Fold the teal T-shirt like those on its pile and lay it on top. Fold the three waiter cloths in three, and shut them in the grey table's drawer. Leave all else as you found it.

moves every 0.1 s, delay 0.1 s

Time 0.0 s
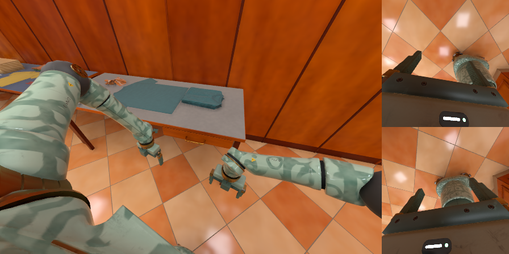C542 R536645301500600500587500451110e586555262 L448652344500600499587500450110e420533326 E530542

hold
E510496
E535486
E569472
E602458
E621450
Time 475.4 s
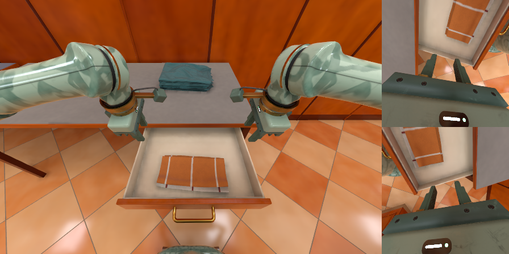C548 R547576308500598521500479598044e615533275 L462577308500598521500521402042e392536283 E500548

hold
hold
L500499500
B500503500
B500509500
B501517500
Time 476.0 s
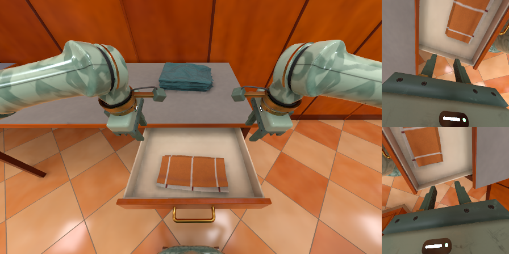C548 R547576308500598521500479598044e614533275 L462576308500598521500521402042e391535282 E500548

B501524500
B501530500
B501536500
R499499499 B501542501
B501548501
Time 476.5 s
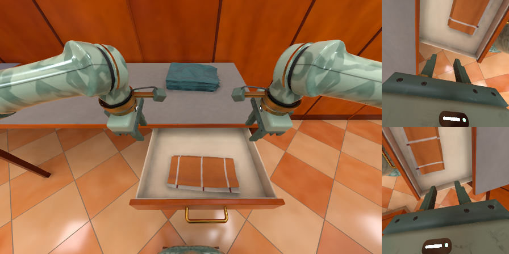C548 R547576308500598521500479598044e612533275 L462577308500598521500521402042e389535283 E500548

B502553500
B502557500
B502561501
B502565501
B502569500
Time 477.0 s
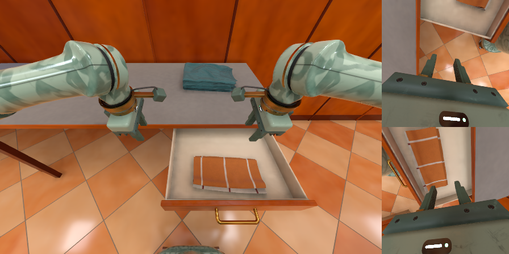C548 R546576308500598521500479598044e611533275 L462577308500598521500521402042e388535283 E500548

B502571500
B502572501
B502573501
B502574501
B502573500
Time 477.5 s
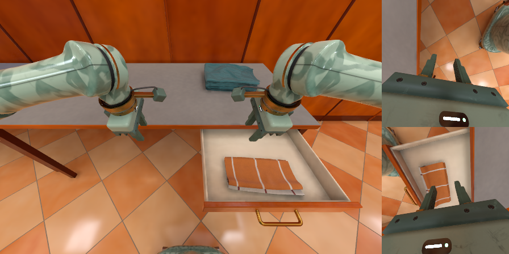C548 R547576308500598521500479598044e611533275 L462577308500598521500521402042e388535283 E500548

B503572500
B503570501
B502568501
B501565501
B502562500
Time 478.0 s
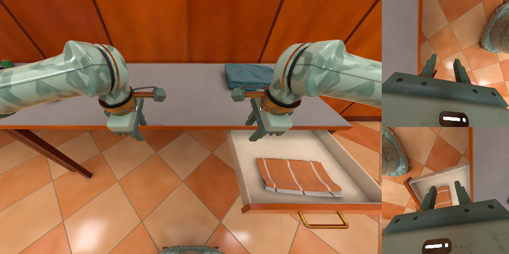C548 R547576308500598521500479598044e612533275 L462577308500598521500521402042e389535282 E500548

B502558500
B502553500
B501548501
B501542501
B501536500
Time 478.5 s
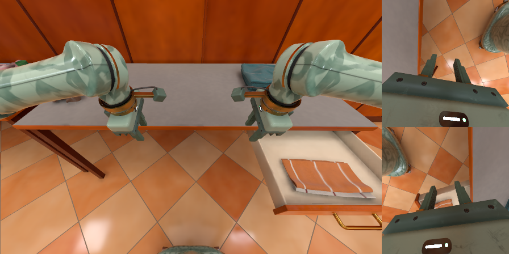C548 R547576308500598521500479598044e613533275 L462577308500598521500521402042e390535282 E500548

B501530500
B501524500
B501517500
B500510500
L501499499
